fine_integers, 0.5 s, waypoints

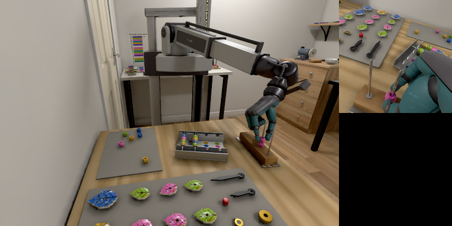R 746 267 68, 42 6 -90, 13 -99 0, 1, tips 16 32 122, 16 65 123, 7 32 69, -8 29 64, -18 31 56. Camera 1247 -14 372, -92 -3 -40, -2 100 -2
74580,26705,6751,-30281,-2029,-6775,126,1624,3223,12220,1603,6457,12262,661,3241,6946,-805,2906,6441,-1758,3100,5617

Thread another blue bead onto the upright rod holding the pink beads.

74578,26700,6755,-30281,-2028,-6776,1205,1524,2523,12220,1596,7001,12353,666,3522,8298,-898,3073,7328,-1717,3157,6832
